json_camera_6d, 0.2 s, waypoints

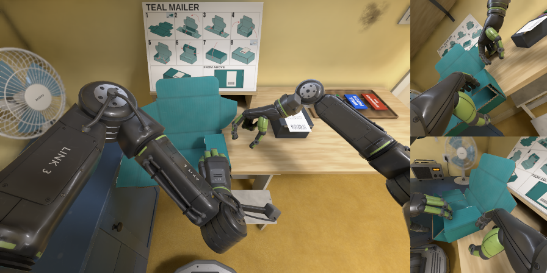R 124 10 592, -32 87 38, -80 -46 39, 45, tips 15 17 125, 23 77 125, 7 77 126, -10 40 66, -21 39 59. L 35 108 542, -6 25 97, 2 97 -25, 74, tips 15 -3 124, 21 -91 126, 4 -93 125, -13 -91 121, -27 -91 108. Base. Head 0 49. Camera 1409, 0 -66 -75
{"right": {"position": [0.124, 0.010, 0.592], "rotation": [-0.513, 0.173, -0.841, -0.795, -0.465, 0.390], "gripper": 0.045, "thumb": [0.015, 0.017, 0.125], "index": [0.023, 0.077, 0.125], "middle": [0.007, 0.077, 0.126], "ring": [-0.010, 0.040, 0.066], "little": [-0.021, 0.039, 0.059]}, "left": {"position": [0.035, 0.108, 0.542], "rotation": [0.998, -0.001, 0.060, 0.016, 0.968, -0.251], "gripper": 0.074, "thumb": [0.015, -0.003, 0.124], "index": [0.021, -0.091, 0.126], "middle": [0.004, -0.093, 0.125], "ring": [-0.013, -0.091, 0.121], "little": [-0.027, -0.091, 0.108]}, "base": [0.000, 0.000, 0.000], "head": [0.002, 0.850]}

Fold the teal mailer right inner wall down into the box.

{"right": {"position": [0.129, 0.010, 0.603], "rotation": [-0.579, 0.043, -0.814, -0.716, -0.505, 0.483], "gripper": 0.045, "thumb": [0.015, 0.017, 0.125], "index": [0.023, 0.076, 0.126], "middle": [0.007, 0.077, 0.126], "ring": [-0.010, 0.040, 0.065], "little": [-0.022, 0.039, 0.060]}, "left": {"position": [0.034, 0.111, 0.546], "rotation": [0.998, 0.002, 0.057, 0.013, 0.962, -0.271], "gripper": 0.070, "thumb": [0.015, -0.003, 0.124], "index": [0.021, -0.090, 0.126], "middle": [0.005, -0.086, 0.126], "ring": [-0.013, -0.092, 0.121], "little": [-0.027, -0.093, 0.108]}, "base": [0.000, 0.000, 0.000], "head": [0.002, 0.849]}
